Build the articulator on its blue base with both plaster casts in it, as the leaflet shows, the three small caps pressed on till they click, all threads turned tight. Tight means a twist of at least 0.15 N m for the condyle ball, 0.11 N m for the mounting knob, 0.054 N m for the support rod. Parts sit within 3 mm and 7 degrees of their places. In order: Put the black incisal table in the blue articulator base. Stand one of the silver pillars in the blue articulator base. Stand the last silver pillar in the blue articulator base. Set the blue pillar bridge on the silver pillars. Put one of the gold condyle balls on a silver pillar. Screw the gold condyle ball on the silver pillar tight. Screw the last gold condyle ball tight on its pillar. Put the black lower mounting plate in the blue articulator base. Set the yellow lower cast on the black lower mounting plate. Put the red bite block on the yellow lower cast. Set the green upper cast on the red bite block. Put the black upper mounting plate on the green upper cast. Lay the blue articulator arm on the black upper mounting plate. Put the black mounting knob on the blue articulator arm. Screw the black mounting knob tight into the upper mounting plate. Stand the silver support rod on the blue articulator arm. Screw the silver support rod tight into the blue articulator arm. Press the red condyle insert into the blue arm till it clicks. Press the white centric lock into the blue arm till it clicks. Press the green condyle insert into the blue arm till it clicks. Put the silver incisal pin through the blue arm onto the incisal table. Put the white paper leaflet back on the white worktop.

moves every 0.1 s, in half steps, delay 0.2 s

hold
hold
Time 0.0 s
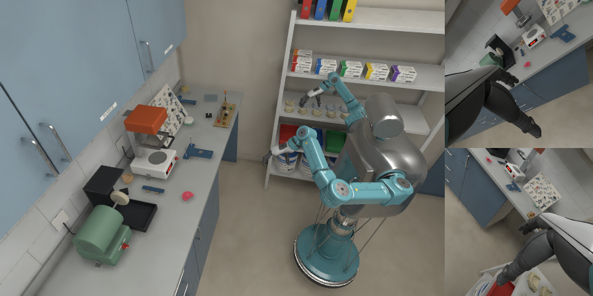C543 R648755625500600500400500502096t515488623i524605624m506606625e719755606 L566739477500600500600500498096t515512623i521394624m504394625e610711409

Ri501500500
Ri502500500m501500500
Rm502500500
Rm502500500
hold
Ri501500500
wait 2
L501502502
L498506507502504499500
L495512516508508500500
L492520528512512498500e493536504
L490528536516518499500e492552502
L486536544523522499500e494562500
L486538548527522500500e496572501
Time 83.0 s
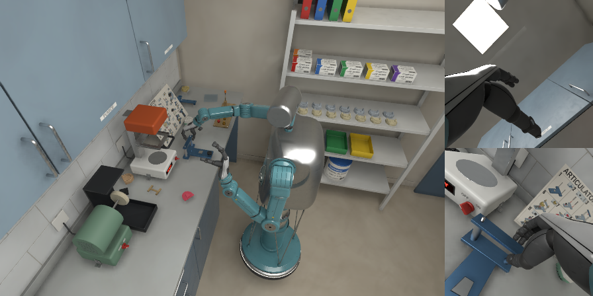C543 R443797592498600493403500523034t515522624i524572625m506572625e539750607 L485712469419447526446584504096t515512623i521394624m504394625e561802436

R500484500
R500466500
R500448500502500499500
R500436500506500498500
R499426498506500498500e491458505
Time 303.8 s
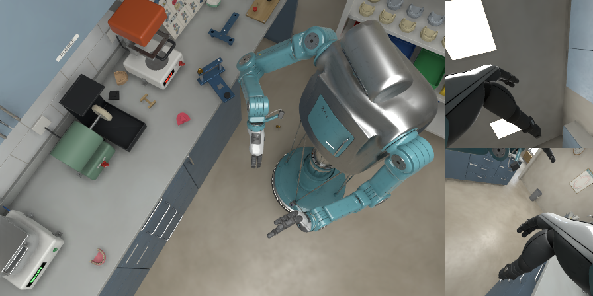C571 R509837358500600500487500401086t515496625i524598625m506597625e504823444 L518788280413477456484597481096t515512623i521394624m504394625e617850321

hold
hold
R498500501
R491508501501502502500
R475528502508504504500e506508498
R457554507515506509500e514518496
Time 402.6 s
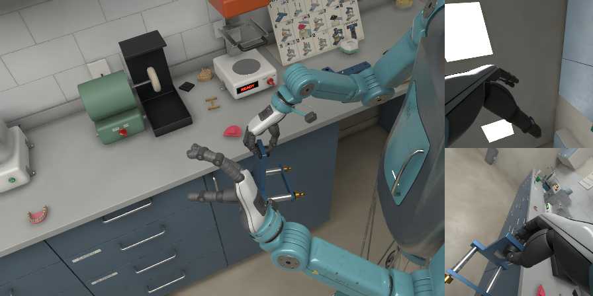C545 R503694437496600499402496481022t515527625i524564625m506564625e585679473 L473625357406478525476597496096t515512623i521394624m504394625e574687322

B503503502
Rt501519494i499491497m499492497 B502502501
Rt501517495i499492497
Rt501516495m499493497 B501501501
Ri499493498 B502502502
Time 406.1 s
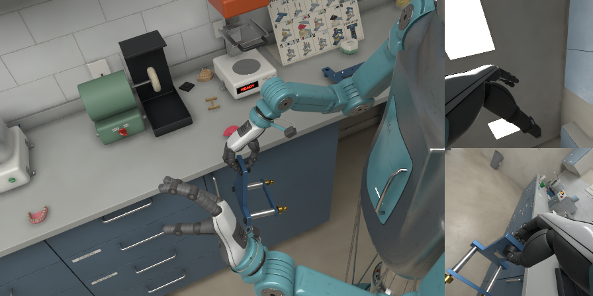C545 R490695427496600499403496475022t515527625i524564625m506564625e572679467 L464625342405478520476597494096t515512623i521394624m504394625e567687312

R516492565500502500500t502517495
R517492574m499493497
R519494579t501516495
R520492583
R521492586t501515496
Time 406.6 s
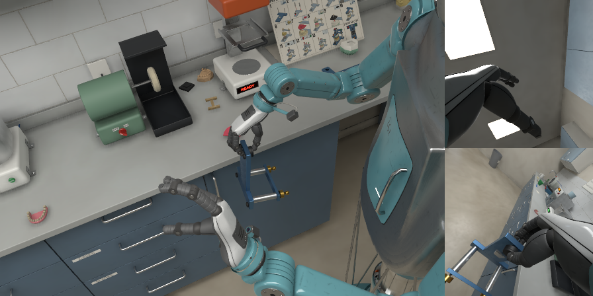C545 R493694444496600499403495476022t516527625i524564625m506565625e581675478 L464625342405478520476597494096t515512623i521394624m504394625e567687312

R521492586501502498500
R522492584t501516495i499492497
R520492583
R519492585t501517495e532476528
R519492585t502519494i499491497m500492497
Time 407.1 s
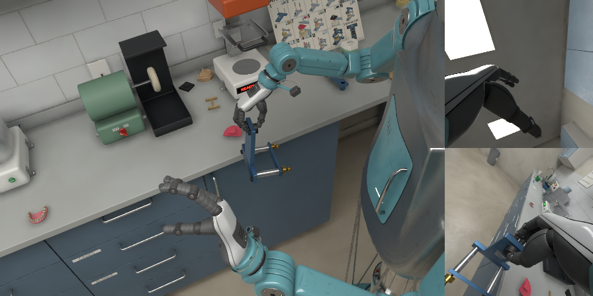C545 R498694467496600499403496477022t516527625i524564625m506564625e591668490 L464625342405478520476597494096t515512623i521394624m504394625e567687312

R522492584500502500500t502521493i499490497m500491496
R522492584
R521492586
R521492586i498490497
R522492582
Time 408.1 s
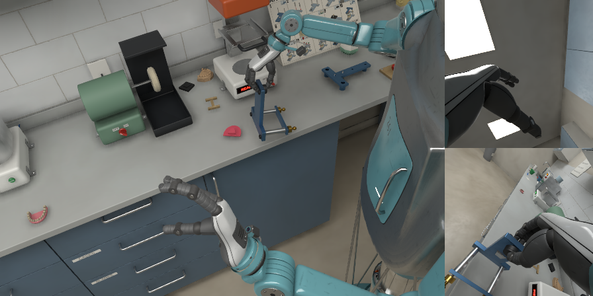C545 R510693513496600498403496478022t516527624i523564625m507564625e602656500 L464625342405478520476597494096t515512623i521394624m504394625e567687312

R563504556
R566504555
R566504555500500500500
R566506555
R563506552
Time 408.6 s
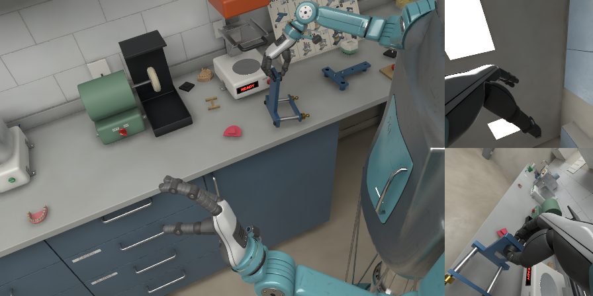C545 R526696529495600499402495479022t516527624i523564625m507564625e611655500 L464625342405478520476597494096t515512623i521394624m504394625e567687312

R559504548
R555502543
R546500537500502500500
R536500530
R530500523
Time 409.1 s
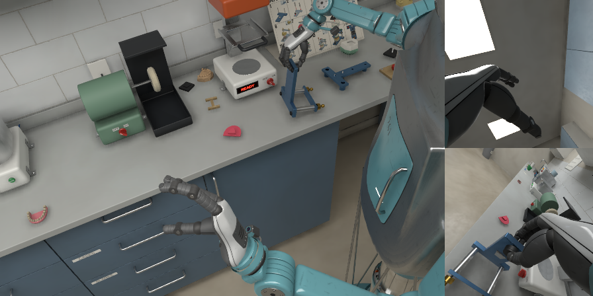C545 R541699543495600499402495479022t516527624i523564625m507564625e614654500 L464625342405478520476597494096t515512623i521394624m504394625e567687312

R521498518t501521494
R515496512
R509494505m499491497
Rt501520494i499490497
R500492500m499492497
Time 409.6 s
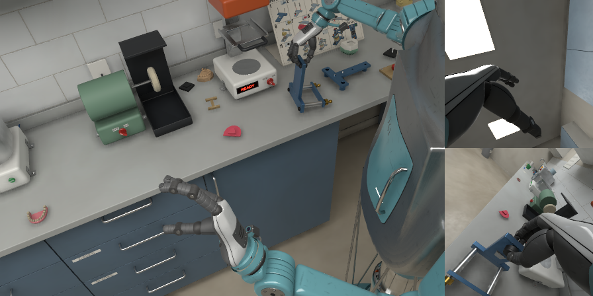C545 R548700549495600498402494480022t515527625i523564625m506564625e615653500 L464625342405478520476597494096t515512623i521394624m504394625e567687312

Rt501519494i499491497m500492497
Rt501518495
hold
Rt501517495
Ri499492498m499493497
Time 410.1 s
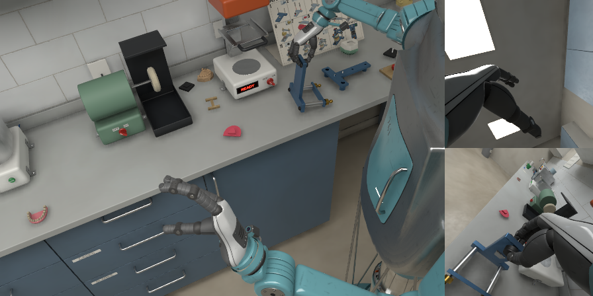C545 R548700549495600499402495480022t515527625i524564625m507564625e615653500 L464625342405478520476597494096t515512623i521394624m504394625e567687312

hold
hold
hold
Rt501517495
Rt501516495
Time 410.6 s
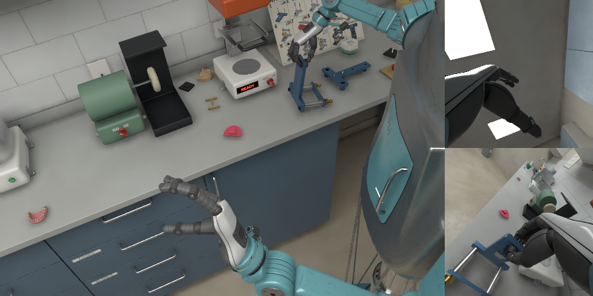C545 R548700549495600499402495480022t515527625i523564625m506564625e615653500 L464625342405478520476597494096t515512623i521394624m504394625e567687312

hold
hold
hold
Rt502517495
hold
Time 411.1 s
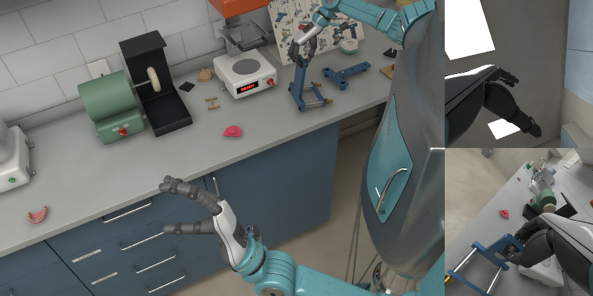C545 R548700549495600499402495480022t515527625i523564625m506564625e615653500 L464625342405478520476597494096t515512623i521394624m504394625e567687312

Rt502518495
Rt501518495
hold
hold
R496496499501498498500t501517495
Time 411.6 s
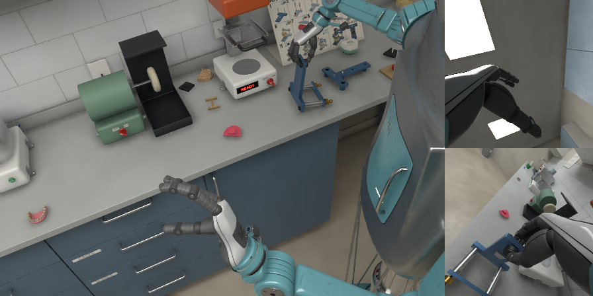C545 R548700549495600499402495480022t515527625i523564625m506564625e615653500 L464625342405478520476597494096t515512623i521394624m504394625e567687312

R494500500501496496500
R487504502502492494500
R482508502503490492500
R480508502503490491500
R480510504504490489500
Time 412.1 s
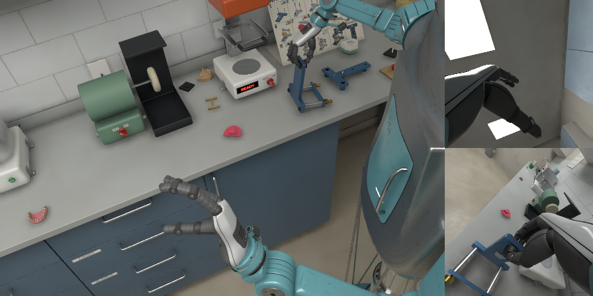C545 R546701549498600499403498475022t515527625i523564625m506564625e611651502 L464625342405478519476597494096t515512623i521394624m504394625e567687312

R480510504504488489500
R482508502503490491500
R487502502503492492500
R489500500503494492500
R483502494504490489500
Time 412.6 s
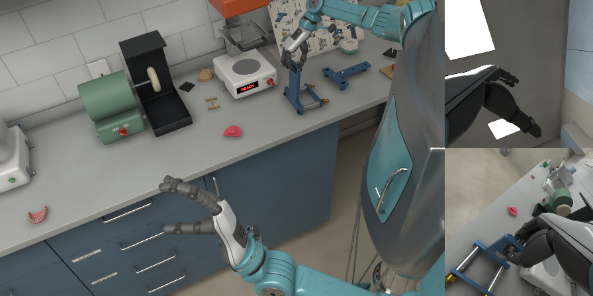C545 R541706550507600502406507466022t515527625i523564625m506564625e602649505 L464625342405478519476597494096t515512623i521394624m504394625e567687312

R473502486506484483500t501518495
R469504481509480480500
R470508477510478478500t500519494i499491497
R473510476510478478500t500520494
R474514472511478481500
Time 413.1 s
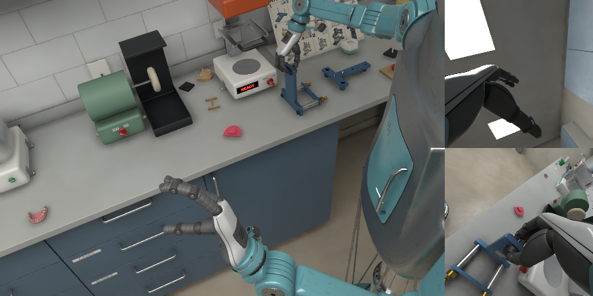C545 R535706548519598510413521455022t516526625i523564625m506563624e593646506 L464625342405478519476597494096t515512623i521394624m504394625e567687312

R477516469513480481500t501524493i500491498m500493498
R480520466512480479500t501526492
R485524465512478479500t501526491i499491497
R487526464513478481500t501525492i499491497m500494498
R490530461513478481500t501523493i499492498m500495499
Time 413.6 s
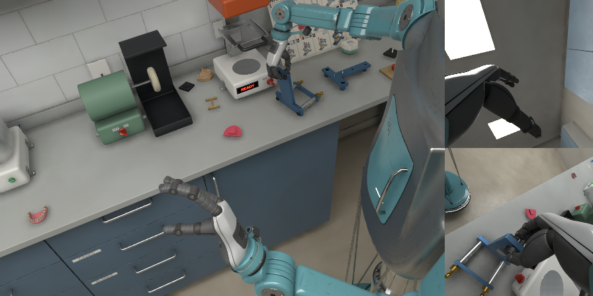C545 R528707541531591526428541444022t515525625i524563625m506562624e585647505 L464625341405477519476597494096t515512623i521394624m504394625e567687312

R495534460514478479500t501524492
R499538461514478479500t501525492
R503540461515478482500t502526492i499491498m500493497
R507542462514478484500t503528491i499490497m500492497
R511542463514478484500
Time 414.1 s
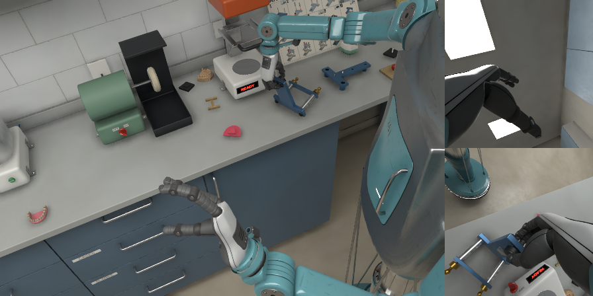C545 R524710532537581545447559439022t515525625i523563625m506561624e582651503 L464625341405478519476597495096t515512623i521394624m504394625e567687312

R513542464516480484500
R513538469515482486500t503526492
R510526482510488491500m499491496
Rt503524493
hold
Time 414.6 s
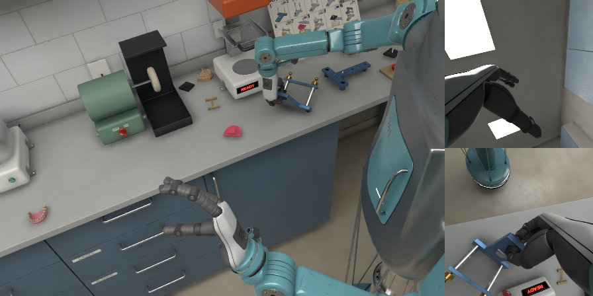C545 R525717523536568564465573442021t514526624i523563625m507563624e581655500 L464625341405478519476597495096t515512623i521394624m504394625e567687312

R508510503t504524493
R509512499498498499500
R511522487506492496500
R515532476514484490500
R522538467517480487500
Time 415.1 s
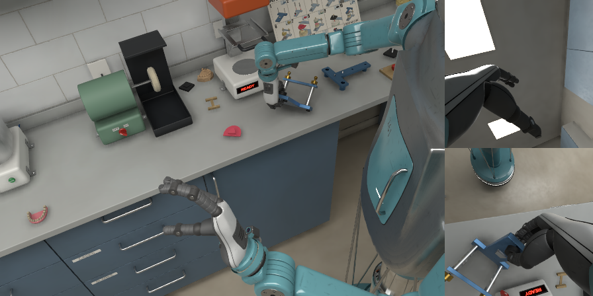C545 R525718522535565567468576443022t514526624i523563625m506562624e582655500 L464625341405477519476597494096t515512623i521394624m504394625e567687312

R524538468518480490500t504525492
R526538469518480491500m500490496
R525538471518480491500i499489496
R527536471518480491500t505525492i499487496m499488495
R529538472519480494500
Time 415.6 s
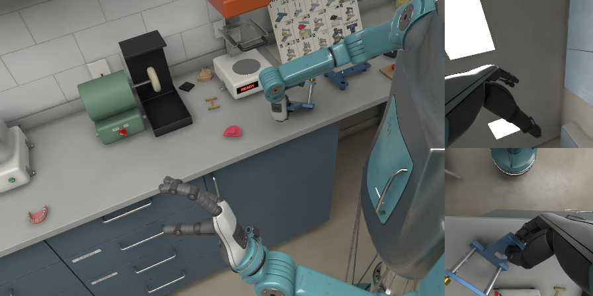C545 R529726515525548584485588454021t514527624i523564625m507563625e584660496 L464625341405478520476597494096t515512623i521394624m504394625e567687312

R530538475518480496500
R533538478519480494500
R535538478519480494500t504524493
R533538480520482496500t504523493
R522538485520488498500t504522493
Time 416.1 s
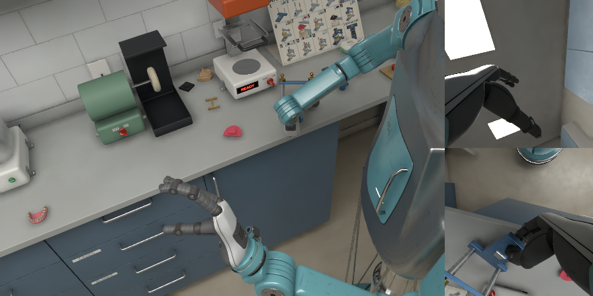C545 R536734509510529595497596471021t515528624i524564625m506564625e587665493 L464625341405478520476597494096t515512623i521394624m504394625e567687312

R511536487518496498500t504521494i498487496m499488495
R503532491518500498500i498488496
R501528492515500499500t504520494
R501522492511500500500
R500516494506500500500
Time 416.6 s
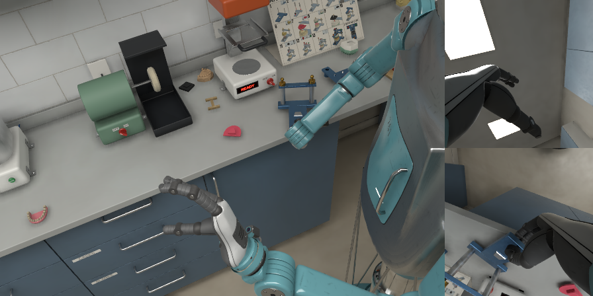C545 R538742506505510599499599490021t515528624i523564625m506564625e585672484 L464625341405478519476597494096t515512623i521394624m504394625e567687312

Rt504521494m500488494
R501502498500500500500i499487496m500487494
hold
hold
R500502500500500500500t504520495
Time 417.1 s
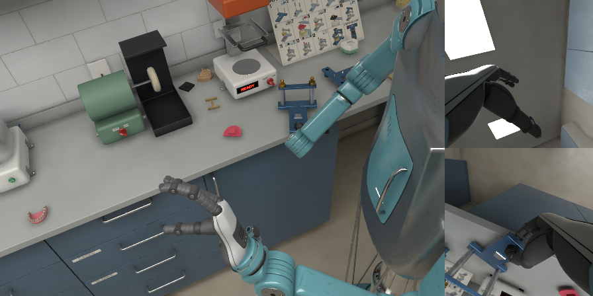C545 R538744506505506600500600494021t515528624i524564626m507564625e584674481 L464625342405478519476597494096t515512623i521394624m504394625e567687312

R500504500
R500506500503502499500t504519495i498488496m499488494
R499506502504500499500
R499508504504500499500t504518495
R499508504504500499500
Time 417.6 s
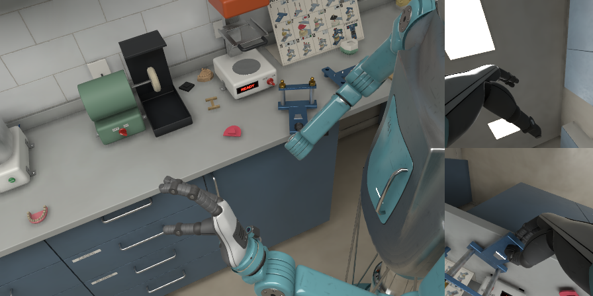C545 R538745506505503600500600497021t515528624i524564625m507564625e583675480 L464625341405478519476597494096t515512623i521394624m504394625e567687312

R499506504504500501500
R501504504502500501500
R501502504
Rt504519495
hold
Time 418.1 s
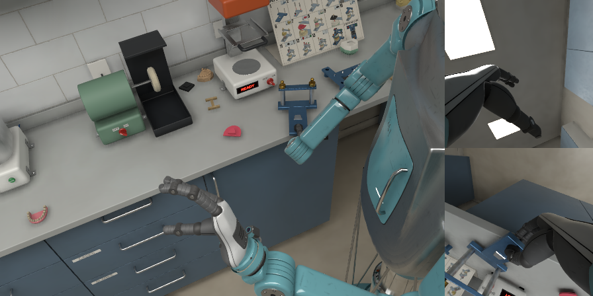C545 R538747506505500600500600500021t515528624i523564625m507564625e581676477 L464625341405477519476597494096t515512623i521394624m504394625e567687312

hold
Rt502510498i499494498m499494497
Rt500501500i500500501m500499500
Rt500499500i500501500m500501500
Rt500499500i500501500m500502500
Rt500498499i500502499m500503500
Rt500498500i500503500m500504501
Rt500492500i500510500m500511501
Rt500490500i500514500m500518501
Ri500510500m499520501
Ri500504500m499518501
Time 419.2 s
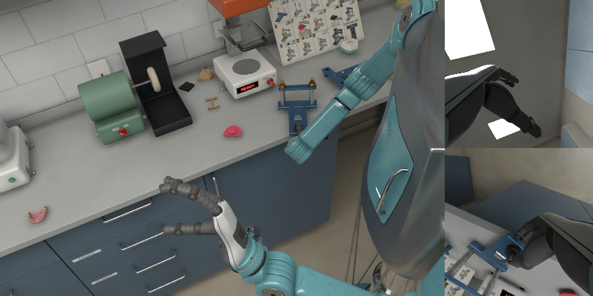C545 R538747506505500600500600500035t515520624i523573626m507568624e582676478 L464625341405477519476597494096t515512623i521394624m504394625e567687312

Rm499513501
hold
Rm499505502
Rm499503502
Rm499501502
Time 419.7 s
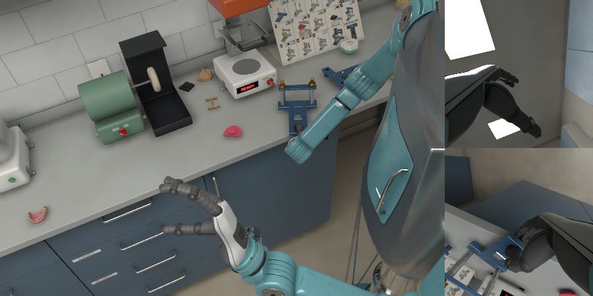C545 R538747505505501600500600499053t515514624i523579626m506585625e582676478 L464625341405477519476597494096t515512623i521394624m504394625e567687312

Rm499500502
Rm499500502
Rm499499501
Rm500498501
hold
Rm500497501
R499498502m499496500
R498498489
R496500475m499495499
R498500463m500498499
R497500461
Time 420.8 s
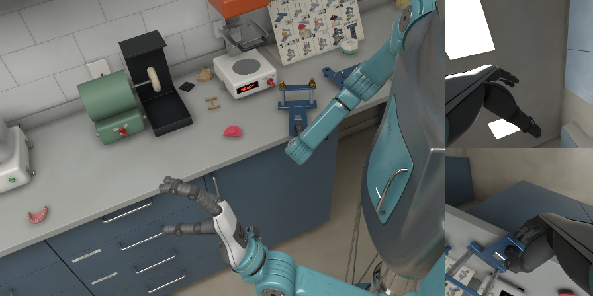C545 R538747504505500600500600499051t515514624i523579626m506580626e581677476 L464625342405477520476597494096t515512623i521394624m504394625e567687312

R498500463m501501500
R498500474
R500500487
hold
hold
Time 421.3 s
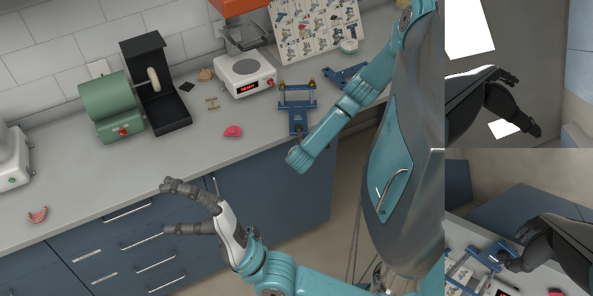C545 R537747495505500600500600500050t515514624i523579626m506579625e580678473 L464625341405477519476597494096t515512623i521394624m504394625e567687312

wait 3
R497502497499502504500
R492502487492508510500
R481502474485516520500
R471500462476526532500
R461494455468536542500e505506493
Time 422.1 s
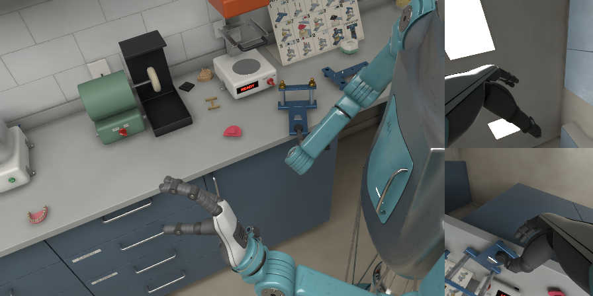C545 R536747493510505599495600496050t515514624i523579626m507579625e580679472 L464625342405477520476597494096t515512623i521394624m504394625e567687312

R450486449462544548500e508508490
R437476448459550556500e506506489
R428464452458556559500e506506489
R423448460455562563500e508508488
R422432475455564563500e510508489
